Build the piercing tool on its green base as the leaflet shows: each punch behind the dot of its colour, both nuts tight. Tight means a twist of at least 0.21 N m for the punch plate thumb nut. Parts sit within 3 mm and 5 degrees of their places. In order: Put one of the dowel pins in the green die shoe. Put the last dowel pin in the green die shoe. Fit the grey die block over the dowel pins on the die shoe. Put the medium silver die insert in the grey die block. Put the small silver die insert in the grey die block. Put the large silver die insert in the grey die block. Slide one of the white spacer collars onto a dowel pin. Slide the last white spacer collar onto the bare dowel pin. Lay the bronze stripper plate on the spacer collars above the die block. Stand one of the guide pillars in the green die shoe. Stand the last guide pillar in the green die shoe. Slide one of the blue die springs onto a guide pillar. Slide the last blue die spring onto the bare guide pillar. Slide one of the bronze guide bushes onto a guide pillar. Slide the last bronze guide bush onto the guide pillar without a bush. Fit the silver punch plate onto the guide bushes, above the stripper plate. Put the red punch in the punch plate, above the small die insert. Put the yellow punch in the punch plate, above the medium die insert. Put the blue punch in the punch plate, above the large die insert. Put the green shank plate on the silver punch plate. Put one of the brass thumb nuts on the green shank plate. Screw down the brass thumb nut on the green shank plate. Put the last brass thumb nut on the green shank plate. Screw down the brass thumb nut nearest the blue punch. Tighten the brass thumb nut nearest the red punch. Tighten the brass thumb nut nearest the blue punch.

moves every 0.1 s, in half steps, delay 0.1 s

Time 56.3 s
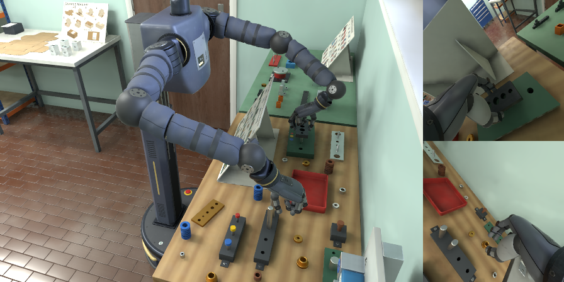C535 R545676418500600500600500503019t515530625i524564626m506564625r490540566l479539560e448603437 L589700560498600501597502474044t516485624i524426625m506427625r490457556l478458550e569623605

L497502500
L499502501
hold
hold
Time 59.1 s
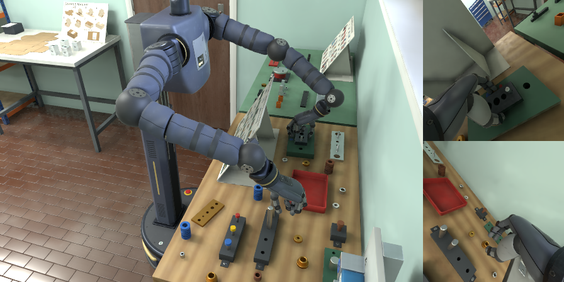C535 R545676418500600500600500503019t515530625i524564626m506564625r490540566l479539560e448603437 L589709561498600501597502474057t515489624i524418625m506417626r490460566l479460559e565629601

L500500500
hold
hold
R499504493500508500500t500495500i500506500m500505500 L500476500
R498508486501516499500 L500452503500496500500e520462527
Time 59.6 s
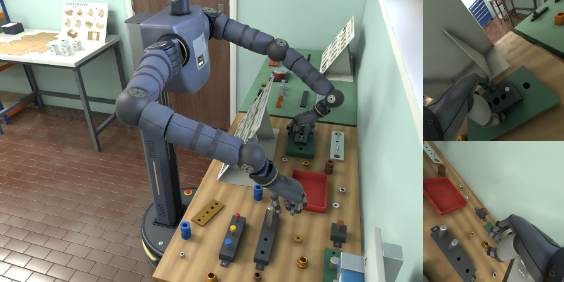C535 R545676418500600500600500502020t515530625i524564626m506564625r490540566l479539560e448603437 L589709561498600501597502474057t515489624i524418625m506417626r490460566l479460559e565630601

R493512479500526500500 L500442514500484500500
R492518472500532500500 L498442524500474500500
R494518470500536500500 L501454530499466501500
R492518469500536500500 L501470530499464501500
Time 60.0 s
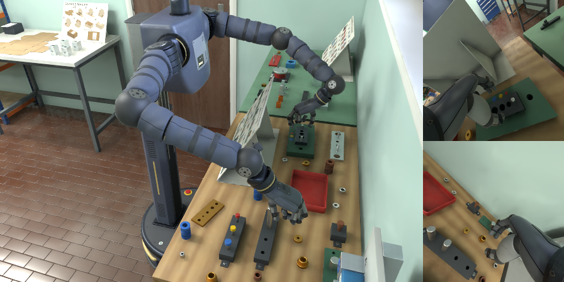C535 R543680413500600500598500482030t515525625i524570626m506569625r490540566l479539560e448604437 L589697564499600501599502488057t515489624i524418625m506417626r490460566l479460559e570621612

R494520467500536500500 L499480531500464500500e508480570
R492522466500538500500 L499480531500462500500e505480569
R494520467499538501500 L498480532499462501500e502484569
R492520469499536501500 L499478534499462501500
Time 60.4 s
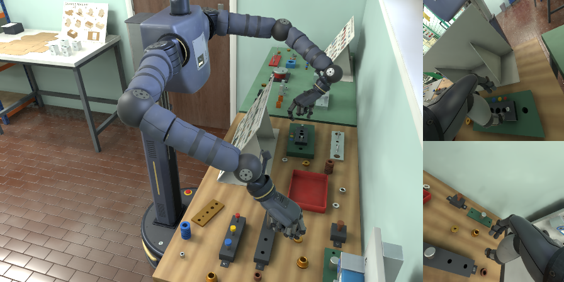C535 R542684405500600501589500455030t515525625i524570626m506569625r490540566l479539560e449604437 L589692571498600500599502517057t515489624i524418625m506417626r490460566l479460559e573617627

R494518467500536500500 L500478535500464500500
R494518467499538499500 L499478537500464500500
R492520466499538499500 L498478535500464500500
R492520466500538500500 L499476537500464500500
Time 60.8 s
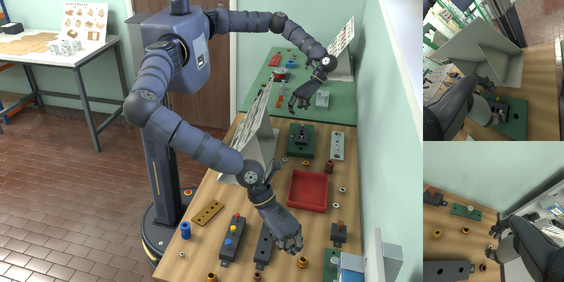C535 R540689398500600500573500432030t515525625i524570626m506569625r490540566l479539560e453604437 L589687578499600500590501544057t515489624i524418625m506417626r490460566l479460559e571613643

R492518469500538500500 L498474538500462500500e480478569
R492520469500536500500 L499474540499462501500e477476566
R494522467500536500500e530514502 L499474542499464501500
R494528467499536501500e532522502 L499474545500464500500
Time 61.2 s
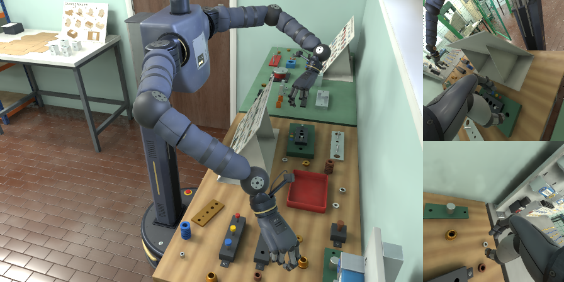C535 R539693391500600501551500414030t515525625i524570626m506569625r490540566l479539560e459605437 L589681587499600499574502567057t515489624i524418625m506417626r490460566l479460559e567609658

R492540469499534501500e540522504 L497472547500464500500
R494550473500530500500e549522506 L497468547500464500500
R496552484500520500500 L499466548500462500500
R497542494 L500466552500462500500
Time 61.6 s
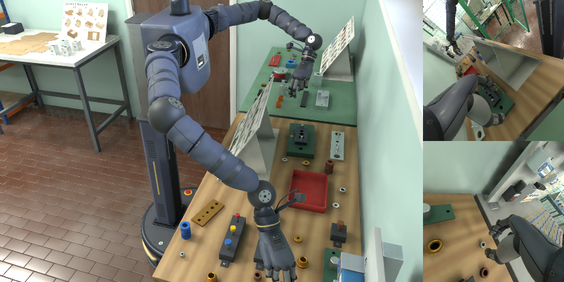C535 R537701385500600501531501405030t515525625i524570626m506569625r490540566l479539560e468610438 L588676596499600499555501583057t515489624i524418625m506417626r490460566l479460559e559605673

R499522499 L497464558500464500500
R500506500 L497460564500464500500
L498454571500464500500
L498448579501464501500
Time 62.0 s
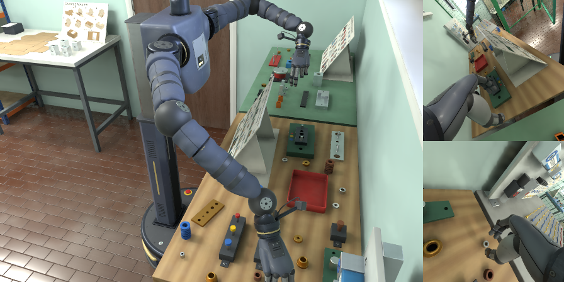C535 R537707384500600500528500404030t515525625i524570626m506569625r490540566l479539560e471613438 L588666610500600499526501597057t515489624i524418625m506417626r490460566l479460559e547603687

L496444586503468500500
L498442588503472500500
L498444588500480500500
L498448582500486500500
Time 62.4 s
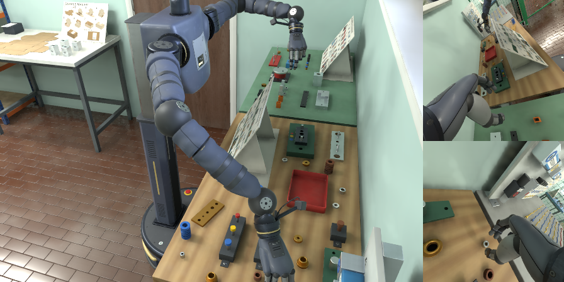C535 R537707384500600500528500404030t515525625i524570626m506569625r490540566l479539560e471613438 L587654629500600500503500600057t515489624i524418625m506417626r490460566l479460559e530603699

L498460562501492501500
L499474540501496501500
R500502500500502500500 L501488518
L501496504
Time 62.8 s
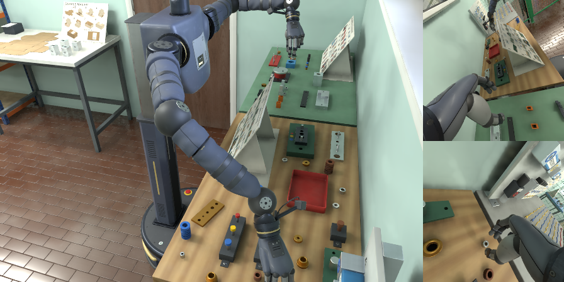C535 R537707384500600500528500404030t515525625i524570626m506569625r490540566l479539560e471613438 L587646641500600499497501600057t515489624i524418625m506417626r490460566l479460559e521604703

hold
L500500500
R500502500
R500516500
R500530500
